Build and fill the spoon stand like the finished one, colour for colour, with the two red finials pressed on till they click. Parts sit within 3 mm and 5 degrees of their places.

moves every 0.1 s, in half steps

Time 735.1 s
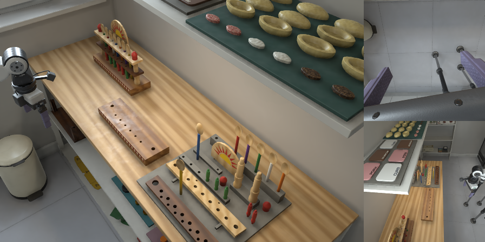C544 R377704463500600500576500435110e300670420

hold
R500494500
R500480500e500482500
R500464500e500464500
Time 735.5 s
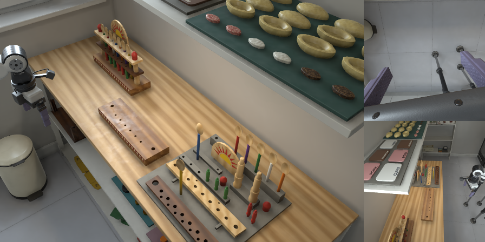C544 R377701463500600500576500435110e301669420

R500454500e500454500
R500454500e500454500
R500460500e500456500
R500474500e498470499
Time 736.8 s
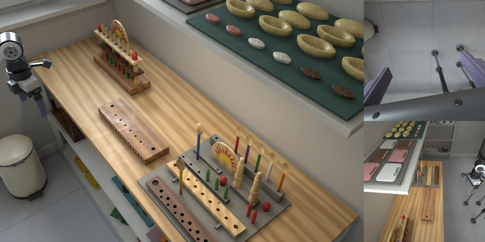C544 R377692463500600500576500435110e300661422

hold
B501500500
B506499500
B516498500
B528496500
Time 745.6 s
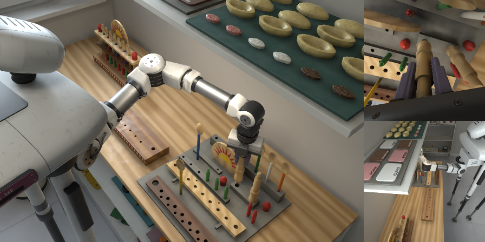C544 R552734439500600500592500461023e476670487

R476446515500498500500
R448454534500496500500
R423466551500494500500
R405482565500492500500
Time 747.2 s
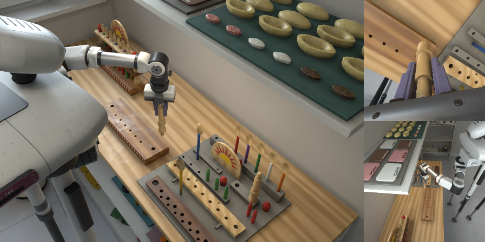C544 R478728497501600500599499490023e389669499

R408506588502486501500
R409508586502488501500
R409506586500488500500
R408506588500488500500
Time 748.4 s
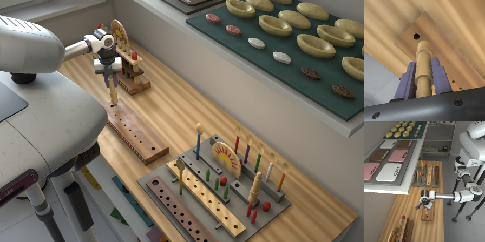C544 R423734548500600500599500512023e360679482

R466514533502498501500
R484508517
hold
R502500501500500500500
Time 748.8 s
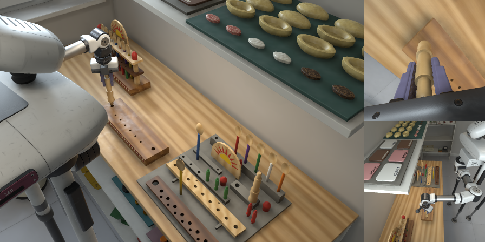C544 R419735551500600501599500513023e360680482

hold
hold
R501504498
R502510496
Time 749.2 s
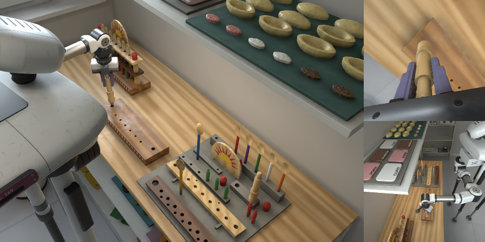C544 R419736551500600501599500513023e360680482

R501514498
R500516500
R500516500
R500518500
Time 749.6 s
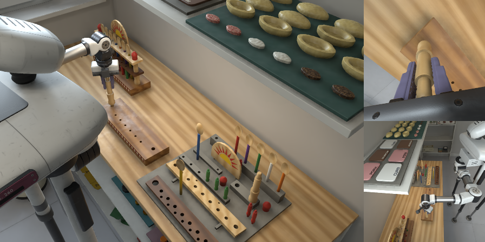C544 R419739551500600501599500513023e360682482

R500520500
R500520500
R500516500
R500512500
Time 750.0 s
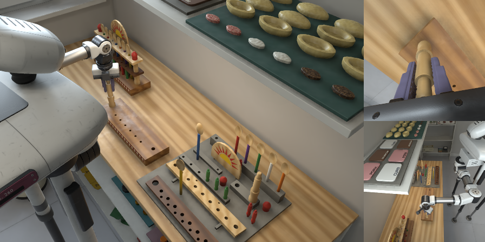C544 R419743551500600501599500513023e360684482

R500508500
hold
hold
R500502500498500499512
hold
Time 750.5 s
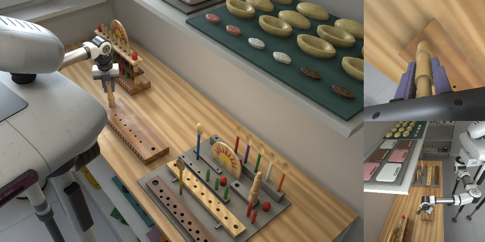C544 R419744551500600500599500513023e360684483

hold
hold
hold
hold
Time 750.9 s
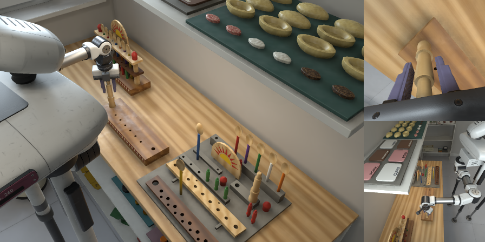C544 R419744551500600500599500513035e360684483

R500488500
R500468500
R500446500
R500432500
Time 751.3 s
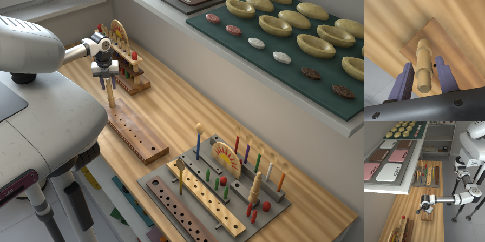C544 R419738551500600500599500513035e360682482

R500428500
R503426499
R515432487500500500507
R537440466500502500500
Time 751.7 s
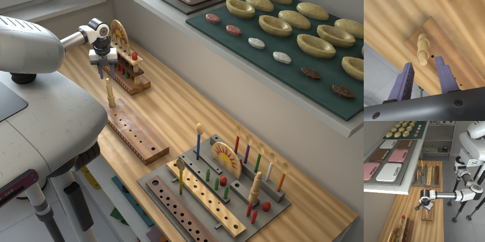C544 R421723550500600500599500513035e361674482

R562456444500504500500
R580476428499506502500
R591490420499508502500
R595498415500508500500
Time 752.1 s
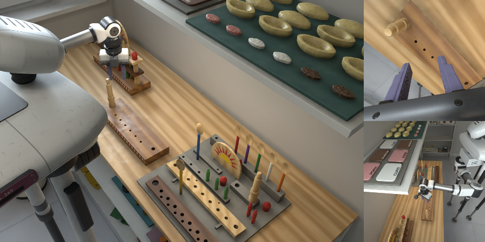C544 R436717536499600500600501509042e364669483

R595500415501508498500
R593502414498510499500
R592502416498510499500e545482527
R594502417498510499500e552482530
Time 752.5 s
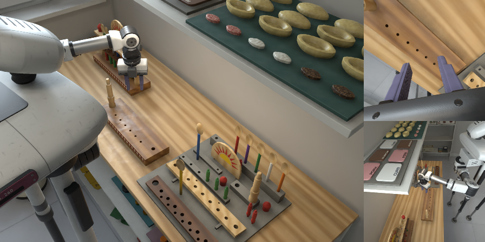C544 R456717519500600500600500502042e371666488

R595502415498512499500e560482531
R595502415500512500500
R592502416500512500500
R592502416499512497500
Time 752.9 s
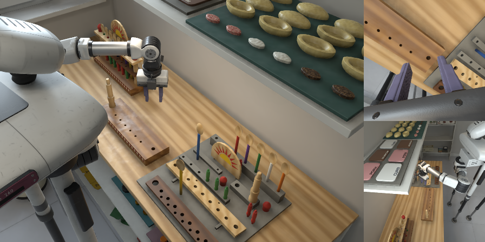C544 R476717501499600500600501494042e386662495

R592502416499512497500e590510538
R592502416500512500500e603518539
R594504417500512500500
R594504417498512499500
